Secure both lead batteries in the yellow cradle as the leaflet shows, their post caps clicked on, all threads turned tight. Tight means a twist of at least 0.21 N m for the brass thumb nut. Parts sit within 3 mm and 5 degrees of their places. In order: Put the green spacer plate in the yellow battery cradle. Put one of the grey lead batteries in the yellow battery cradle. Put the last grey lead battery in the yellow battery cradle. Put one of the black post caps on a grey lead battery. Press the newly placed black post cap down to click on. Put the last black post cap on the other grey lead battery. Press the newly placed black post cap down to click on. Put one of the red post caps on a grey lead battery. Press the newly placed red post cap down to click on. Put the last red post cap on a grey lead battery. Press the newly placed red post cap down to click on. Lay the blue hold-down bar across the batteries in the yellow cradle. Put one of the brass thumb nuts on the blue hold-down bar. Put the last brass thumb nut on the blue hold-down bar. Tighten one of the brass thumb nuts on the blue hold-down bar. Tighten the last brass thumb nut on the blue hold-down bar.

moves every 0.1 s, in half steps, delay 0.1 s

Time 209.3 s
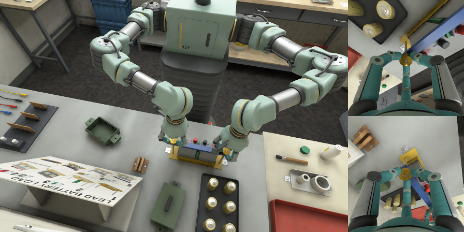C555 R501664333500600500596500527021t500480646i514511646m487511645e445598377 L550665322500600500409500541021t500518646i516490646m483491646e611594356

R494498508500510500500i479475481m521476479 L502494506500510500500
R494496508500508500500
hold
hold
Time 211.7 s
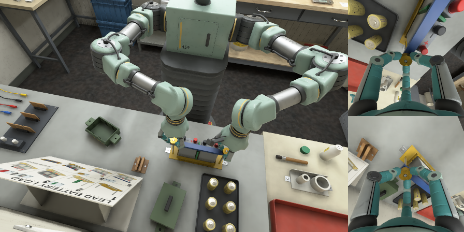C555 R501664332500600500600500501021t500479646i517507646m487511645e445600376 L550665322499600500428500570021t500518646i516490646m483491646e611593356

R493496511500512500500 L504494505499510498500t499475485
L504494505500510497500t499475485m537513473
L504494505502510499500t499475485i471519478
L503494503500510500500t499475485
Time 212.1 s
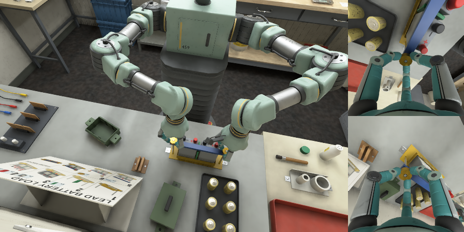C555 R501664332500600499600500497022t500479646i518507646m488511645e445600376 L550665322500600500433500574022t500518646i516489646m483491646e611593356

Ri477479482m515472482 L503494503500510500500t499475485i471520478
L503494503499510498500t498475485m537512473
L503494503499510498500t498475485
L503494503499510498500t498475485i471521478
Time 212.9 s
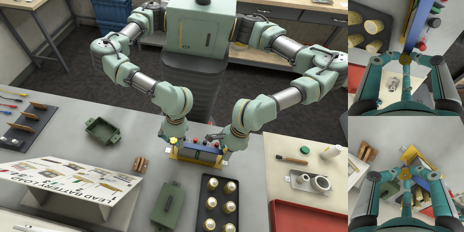C555 R501664332500600499600500497022t500479646i517507646m488511645e445600376 L550665322500600500441500580021t500518645i517488647m485493645e611593356

L498494501499500498500t498476486
Lt498476486m536508475
Lt498476486
L500494500499508498500t498476486
L500494500500518500500t498476486i470524477
L500494500500524500500t498476486
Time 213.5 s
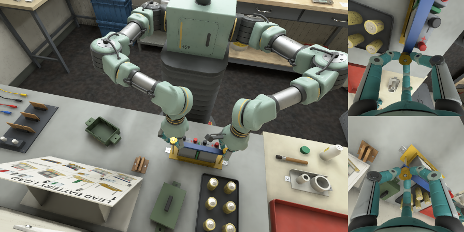C555 R501664332500600499600500497022t500479646i517507646m487511645e445600377 L550665322500600500442500581021t500518645i517488647m485493645e611593356

R495498509503506500500t501529482i475480481m513472483 L498494501500526500500t498476486m536507476
L498494501499526498500t498476486
L498494501499526498500t498476486i471526476m536505476
R495498509500506500500 L497494500499520498500t499476486i472527476
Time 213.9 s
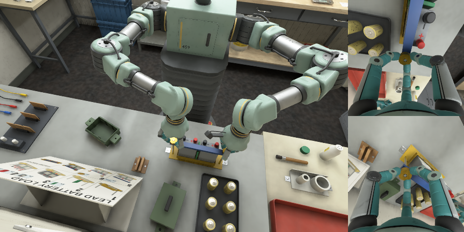C555 R501664332500600500600500496022t500479646i517507646m487511645e445600376 L550665322500600500456500590021t500518645i516487647m485494645e611592356

L497494500500516500500t499476486i473529476m537503476
L497494500500512500500t499476486
Rt501530483i474481481m513472484 L497494500497512500500t498476486m538502475
Rt501530483 L497494500497510500500t498476486i474531475m538501475
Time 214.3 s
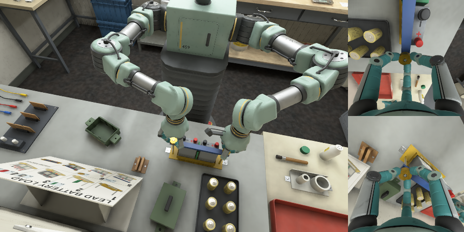C555 R501664332500600500600500495022t500479646i517507646m488511645e445600376 L551665322500600501464499593020t500518645i516486647m485495645e611592356

R495496509500506500500t501530483 L497494500499510498500t498476486
Rt501530483 L497494500500512500500t498476486i475532475m538500475
Rt501530482m512472484 L497494500500512500500t498476487i475533475
Rt501530483 L497494500497512500500t498476487i475534475m538499476
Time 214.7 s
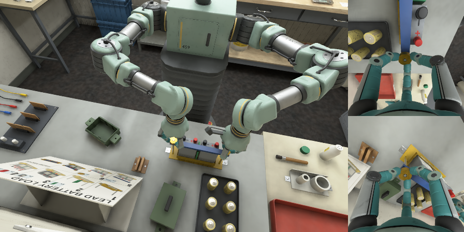C555 R501664332500600499600500494022t500479646i517507646m487511645e445600376 L551665322500600500469500595020t500518645i516486647m485495645e611592356

R495498509503504500500t501530483 L497494500499512498500t498476486m538498476
Rt501530482 L496496501499512498500t498476486i476535474
Rt502530482i473482480 L496496501500512500500t498476486
Rt502530482 L496496501498512501500t498476486i476536474
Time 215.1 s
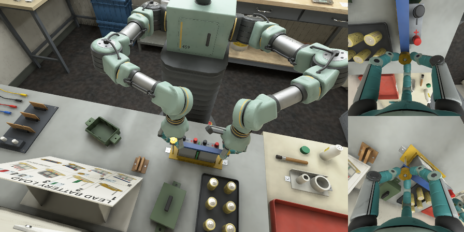C555 R501664332500600500600500494022t500479646i517507646m487511645e445600376 L551665322500600500474500596021t500518645i516486647m485495645e611591356

Rt502530482 L496494501498514501500t498476486m538498477
Rt502530482 L496494501499514498500t498476486i477537473
Rt502530482 L496496501499512498500t498476486i477538473
Rt502530482 L496496501499510498500t498476486m537497478
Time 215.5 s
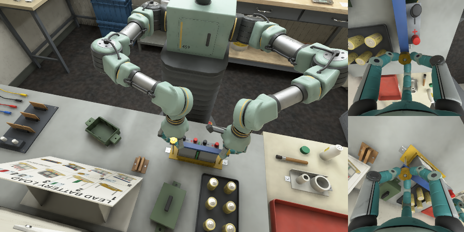C555 R501664332500600500600500494022t500479646i517507646m487511645e445600376 L551665322500600500479500598021t500518645i516486647m485496645e611591356

Rt502530482m512471484 Lt498475486
Rt502530482 Lt498475486m537496478
Rt502530482 Lt498476485i477538472
Rt502530482i473482480 Lt498476485
Rt501525487i477485485m510476488 Lt499480489i475531476m532502481
Rt501510496i491494496m505493497 Lt499492497i490513494m513500495
Rt500499500i501500500m499500500 Lt500501500i501500500m500499500
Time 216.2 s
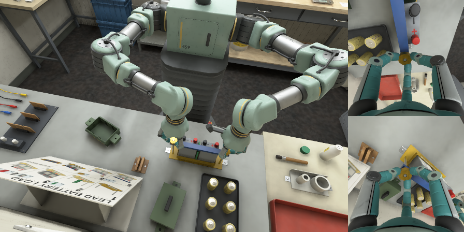C555 R501664332500600500600500494022t500479646i517507646m487511645e445600376 L551665322500600500481500598021t500518645i516486647m485497645e611591356

Rt500498500i502500500m498500500 Lt500502500i503499500m499498500
Rt500497500i503500500m497499500 Lt500503500i504499500m499497500
Rt500496500i504502500m497499499 Lt500503500i504499500m498496500
Rt500491500i509507500m489502500 Lt500510500i510498500m490490500
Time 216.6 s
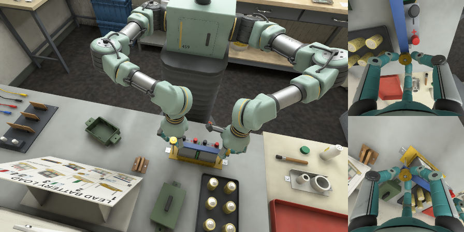C555 R500664333500600500600500492028t500476646i519508646m484515646e445600377 L550664322500600500483500598027t500521646i517484647m481497645e611591356

R497498503t500493500i508507500m487502500 Li509499500m489488501
Rm487501500 Lt500507501i507500500m492490501
Ri503503500m495500500 L500496503i503501500m498495501
R500494503t500497500i503503500m497501500 L500494503
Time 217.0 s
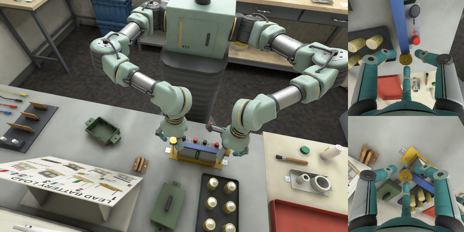C555 R500664333500600501600500492046t500468647i527514646m473516646e445600377 L550665322500600500483500599046t500531646i526483647m472485646e610591356

R500474503i503502500m499501501 L500476503
R497450505t500496500i503502500m498502501 L500454503t500503500i503499500m498499500
R482432520499492498500t500496500i504502500m497502500 L507434512500494500500
R463430540500484500500i503502500 L522428523500486500500
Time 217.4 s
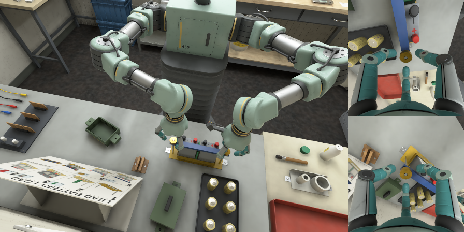C555 R500659333500600500600500492054t500465647i530517647m469518647e444595378 L551660322500600500483500599050t500533647i528483647m471483647e611587358

R439438561500476500500t500495500i505503500m496503500 L544430541500474500500t500504500i504498500m496498500
R424448578500470500500t500497500i503502500m497502500 L561438556500464500500t500503500i503499500m498499500
R416456584500466500500t500494500i505503500m495503500e405480557 L572446565500458500500t500506500i505497500m495497500
R415458585500464500500t500497500i503502500m497502500 L576448567500456500500t500502500i502499500m498499500
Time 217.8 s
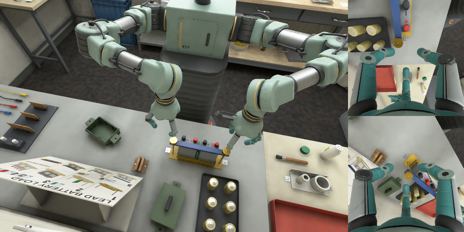C555 R489648344500600500600500509064t500460647i535520647m466520646e428588386 L559648329500600499466500594058t500537647i532482647m468482647e623582365

R414458584500464500500t500495500i504503500m496502500 L576448564502456499500t500506500i505497500m494497500
R414458584503466500500i503502500 L576448564502456499500t500502500i502499500m498498500
R415458585503466500500 L573448564502458499500t500506500i505497500m495497500
R415460585501466502500 L571450564502458499500
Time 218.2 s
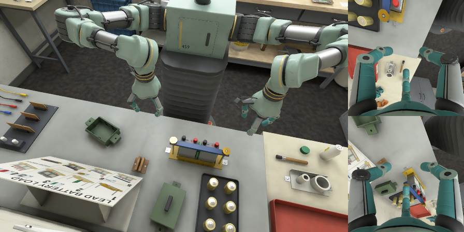C555 R473641360500600500595500531073t500455647i538522647m462522646e412584401 L574638341500600499441500581067t500542647i536479647m464479647e637580377

R416460584500466500500 L560458554502464499500t500503500
R420460582500466500500 L547466542502472499500
R431466570503470500500 L526480525500484500500
R444472554503476500500
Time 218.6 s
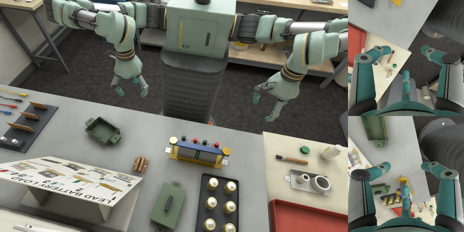C555 R459634373500600499587500549074t500455647i539523647m461522646e402582414 L584632350500600500426500567074t500545647i539478647m461478647e645580384

R467484532
R486492514500494500500 L500498500
hold
hold
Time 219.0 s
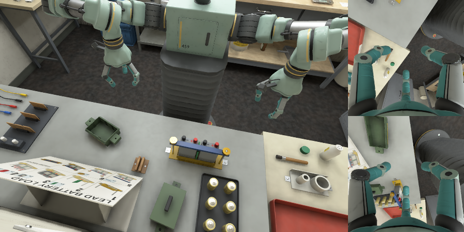C555 R451631380501600500581499558074t500455647i539523647m461522646e396581423 L585631351500600500424500565074t500545647i539477647m461478647e646580386

hold
hold
hold
R500498503
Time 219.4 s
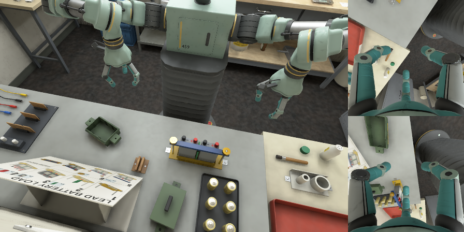C555 R451631380500600500581500558074t500455647i539523647m461522646e397581424 L585631351500600500424500565074t500545647i539477647m461478647e646580386

hold
hold
hold
hold
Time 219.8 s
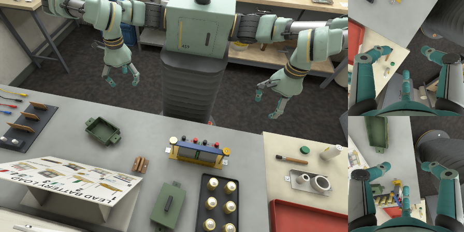C555 R451631380500600500581500558074t500455647i539523647m461522646e397581424 L585631351500600500424500565074t500545647i539477647m461478647e646580386

hold
hold
hold
hold
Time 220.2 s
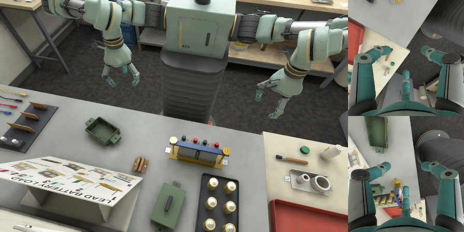C555 R451631380500600500581500558074t500455647i539523647m461522646e396581424 L585631351500600500424500565074t500545647i539477647m461478647e646580386

done
